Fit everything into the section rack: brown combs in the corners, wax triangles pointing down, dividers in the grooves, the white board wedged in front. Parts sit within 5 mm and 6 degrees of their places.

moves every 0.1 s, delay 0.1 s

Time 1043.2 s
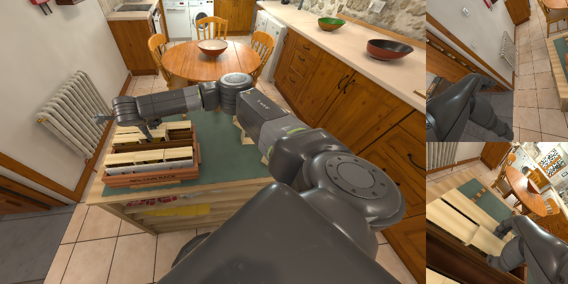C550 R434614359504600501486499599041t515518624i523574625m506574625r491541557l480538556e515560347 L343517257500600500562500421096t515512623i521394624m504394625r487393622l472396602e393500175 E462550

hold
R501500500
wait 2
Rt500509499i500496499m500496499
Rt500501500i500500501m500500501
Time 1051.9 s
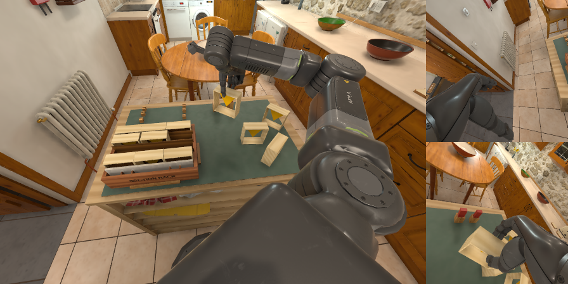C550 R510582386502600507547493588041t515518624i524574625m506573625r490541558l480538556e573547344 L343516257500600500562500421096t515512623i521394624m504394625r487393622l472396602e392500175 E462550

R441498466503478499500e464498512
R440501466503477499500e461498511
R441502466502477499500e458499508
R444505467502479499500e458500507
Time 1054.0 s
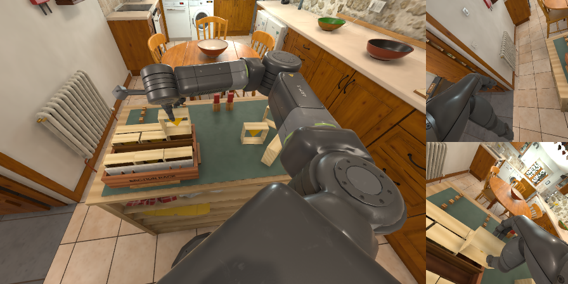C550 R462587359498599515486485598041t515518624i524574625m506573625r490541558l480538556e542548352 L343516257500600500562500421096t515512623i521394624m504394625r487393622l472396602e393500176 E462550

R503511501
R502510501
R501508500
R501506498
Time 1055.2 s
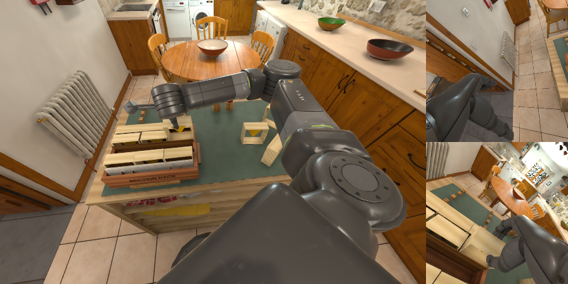C550 R464596359497599516485484598041t515518624i524574625m506573625r490541558l480538556e544553351 L343516257500600500562500421096t515512623i521394624m504394625r487393622l472396602e393500175 E462550

R498501502498499500500
R494504506494499500500
R493507510491500500500
R495509512489500500500
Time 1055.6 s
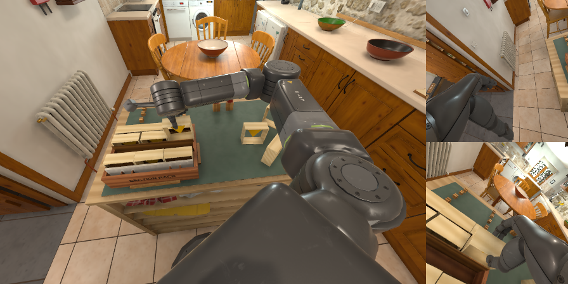C550 R462597360497599511484489598041t515517624i524574625m506573625r490541558l480538556e544553352 L343516257500600500562500421096t515512623i521394624m504394625r487393622l472396602e393500176 E462550

R499507509492500499500
R501503505496500500500
hold
hold
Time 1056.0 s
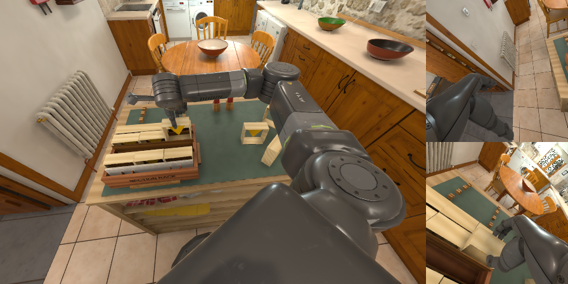C550 R461600363498600501484499599041t515517624i524574625m506573625r490541558l480538556e544555351 L343516257500600500562500421096t515512623i521394624m504394625r487393622l472396602e393500175 E462550

R502498499
R502500499
R502508500e501499500
R502517500e501503500
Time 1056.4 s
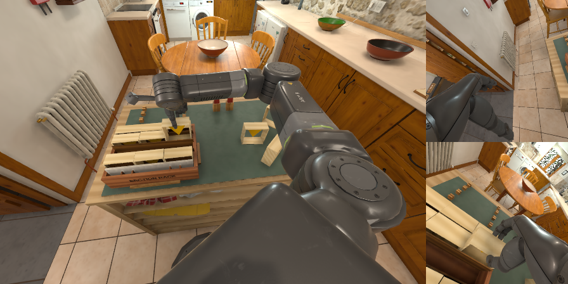C550 R461601363498600501484498599041t515517624i524574625m506573625r490541558l480538556e544555351 L343516257500600500562500421096t515512623i521394624m504394625r487393622l472396602e393500176 E462550

R502521501e499508499
R502520500
R502518500500500500500
R502518499
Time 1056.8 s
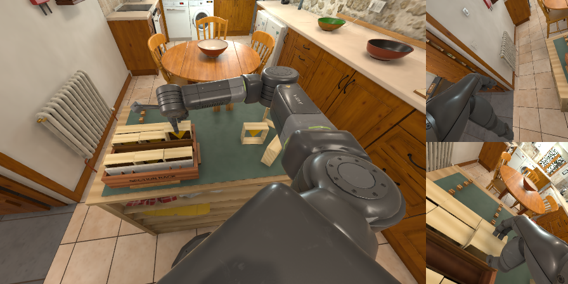C550 R461610363498600501484498599041t515517624i524574625m506573625r490541558l480538556e545558351 L343516257500600500562500421096t515512623i521394624m504394625r487393622l472396602e393500175 E462550

R501514499
R501510499
hold
R501501500
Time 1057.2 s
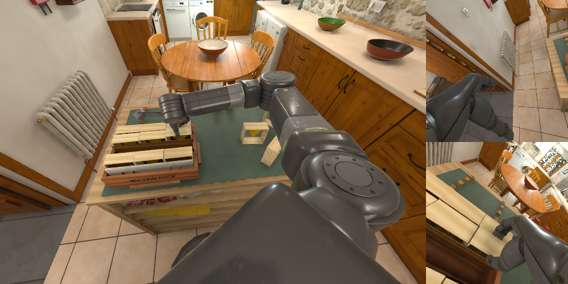C550 R461614363498600501485498599041t515517624i524574625m506573625r490541558l480538556e545560351 L343517257500600500562500421096t515512623i521394624m504394625r487393622l472396602e393500175 E462550

Rl500499501
hold
Ri499493499l501499501
Rt501509499i500496500m500495499l501500500
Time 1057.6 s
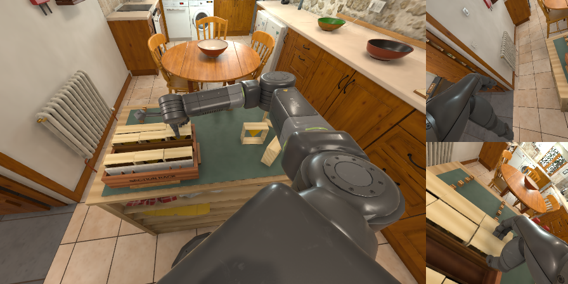C550 R461614363498600501485498599041t515517624i524573625m506573625r490541558l479537557e544561351 L343516257500600500562500421096t515512623i521394624m504394625r487393622l472396602e393500175 E462550

R501500500t500499500i500499500m500499500l500501499
Ri500501500m500501500
Rt500499500i500502500m500502500
R502493500t500499500i500503500m500503500
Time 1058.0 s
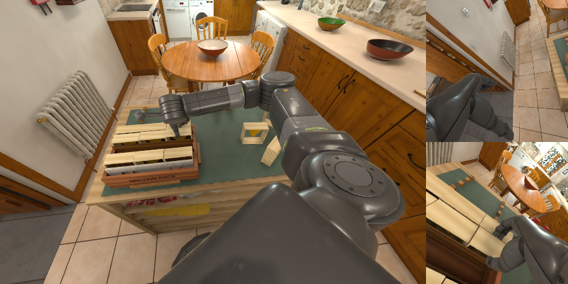C550 R461614363498600501485498599044t515515625i524574625m506574625r490541557l479537556e544561351 L343516257500600500562500421096t515512623i521394624m504394625r487393622l472396602e393500176 E462550

R503481500t500498500i500504500m500503500
R513471502t500496500i500506500m500507500r500500503l500500501
R530469505500501500500t500497500i500505500r500499504l500501502
R548473507500502500500t500499500l500501503e545484494
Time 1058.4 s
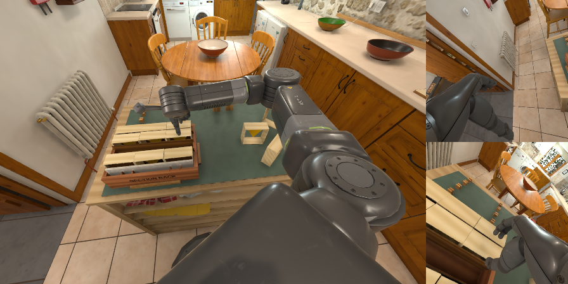C550 R467606364498600501485498599054t515512625i524580625m506581625r491541560l479538557e550557351 L343517257501600500562500421096t515512623i521394624m504394625r487393622l472396602e393500175 E462550

R559479509500503500500e556485489
R564487509r500500502
R565492509499502499500
R564494509499503499500r500500502l500501500
